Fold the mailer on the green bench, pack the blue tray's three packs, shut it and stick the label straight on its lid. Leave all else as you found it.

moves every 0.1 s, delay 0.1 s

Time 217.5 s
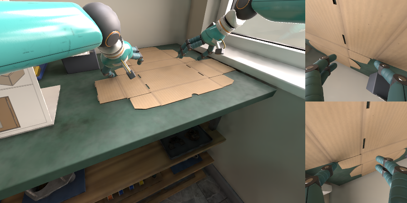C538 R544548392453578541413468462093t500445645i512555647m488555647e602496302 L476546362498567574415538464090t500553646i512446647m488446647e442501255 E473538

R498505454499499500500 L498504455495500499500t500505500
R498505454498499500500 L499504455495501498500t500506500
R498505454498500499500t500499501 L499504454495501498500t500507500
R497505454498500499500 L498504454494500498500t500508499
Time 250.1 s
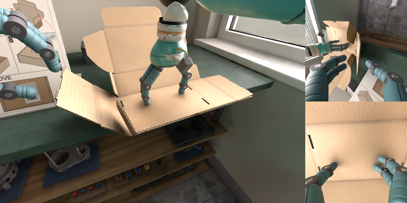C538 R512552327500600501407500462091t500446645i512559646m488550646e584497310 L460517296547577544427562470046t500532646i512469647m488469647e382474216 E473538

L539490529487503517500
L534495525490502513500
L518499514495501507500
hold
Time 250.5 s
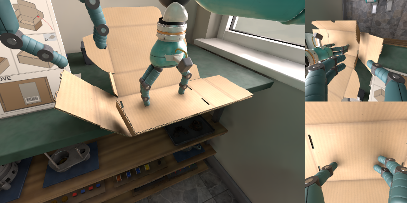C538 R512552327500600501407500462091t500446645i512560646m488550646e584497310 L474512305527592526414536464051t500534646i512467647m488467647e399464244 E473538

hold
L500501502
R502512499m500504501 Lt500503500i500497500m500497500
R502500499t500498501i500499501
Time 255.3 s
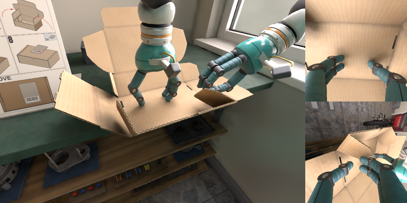C538 R539542323429569490435429473014t500485646i512516647m488515647e631493276 L503550324499600506408502462055t500537645i512465646m488464647e455477266 E473538

R536499544
R523500552500500501500
R509502556500501503500 Li500491503
R498504557500503506500
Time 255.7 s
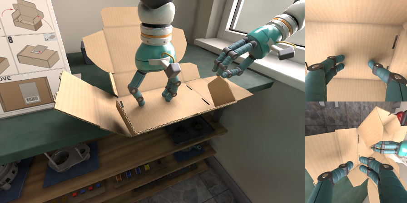C538 R553540342428569489436428473013t500485646i512515647m488515647e626493282 L503550324499600507408502462055t500537645i512465646m488464647e454477266 E473538

R490507557500506510500
R486512551500506511500 Lt500500501i500490503
R485517540500504507500 Li500490502
R486519533500503504500
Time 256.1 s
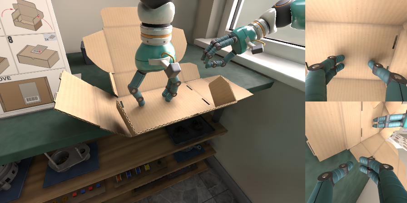C538 R550542366419558494445420477013t500485646i512515647m488515647e608500296 L503550324500600507408502462056t500537645i512465646m488464647e454477266 E473538

R482517523500503503500 Li500489502
R470513504 L500512499
R469507488500500499500e510512488
R488499479500499497500e527506482 Lt500501501
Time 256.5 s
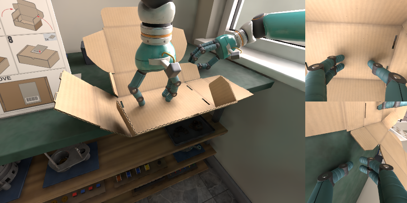C538 R541548374416553496448417478013t500485646i512515647m488515647e594502304 L503550324499600506408502462055t500537646i512464646m488464647e455477266 E473538

R508494476500498495500
R516491475500497494500
R512492472500496492500i500497499 Lt500502500i500489502
R502486467500495489500i500496499
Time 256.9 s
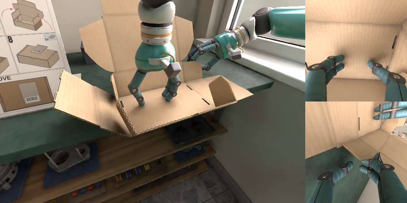C538 R540546364420559494443421477014t500485646i512518647m488515647e606502297 L503550324499600506408501462055t500536646i512464646m488464647e455477266 E473538

R489484464500495489500i500497499
R476489466
R464495471 Li500487502
R460501480m500506501
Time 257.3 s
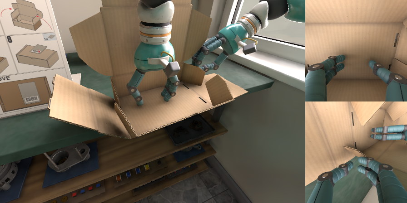C538 R538541350429570490434429474009t500485646i512513646m488510646e616497291 L503550324499600506408501462057t500540646i512467646m488464647e454477266 E473538

R466509491i500502501m500505501 Lt500498500i500485503
R472513501m500505501e483508510 Li500485503
R478513506m500505501 Lt500498501i500485503
R486509506i500501500 Li500484503
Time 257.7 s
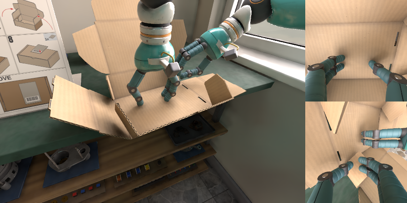C538 R523544344429569490435429473012t500485646i512514646m488514646e612501293 L503550324499600507408501462057t500539645i512466646m488464647e455477266 E473538

R502503499 Lt500497500
R529492487m500499500 Li500484502
R541487481m500498500 Li500483502
R527491488 Lt500497500
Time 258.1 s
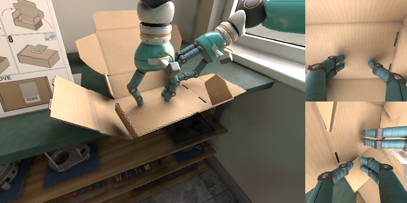C538 R525544343429570490434429473014t500485645i512514647m488517647e614500292 L503550324499600506408501462056t500538646i512465646m488464647e455477266 E473538

R508498497m500498500
Rm500499500 Li500482502
Lt500497500
Lt500497500
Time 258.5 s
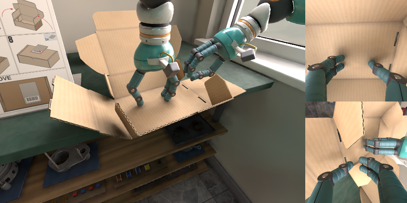C538 R532542339429570490435429473012t500485645i512514646m488515647e620497288 L503550324499600506408502462056t500538646i512465646m488464647e454477266 E473538

Li500482502
R500502502
R501503503
R501502502 Lt500496500i500481502
hold
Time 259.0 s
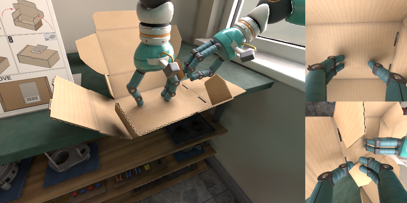C538 R532542340429570490435429473012t500485645i512514646m488514647e619497288 L503550324499600506408502462056t500538646i512465646m488464647e454477266 E473538

hold
R526499505
R549498508498501500500t500496500i500504500m500504500 Li500481502
R548497509490505501500t500487500i500512500m500512500 Li500481502
R533497509481509502500t500484500i500516500m500516500
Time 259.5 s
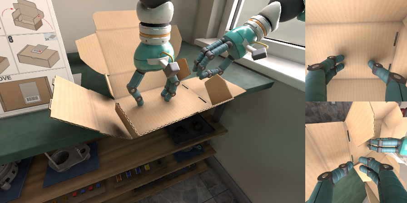C538 R542541341429569490435429474014t500484645i512515646m488515647e623495285 L503550324499600506408501462056t500537646i512464646m488464647e454477266 E473538

R523498509476512503500
R518499507474513503500 Li500480502
R513499505473513504500e494499507
R509500503473513503500
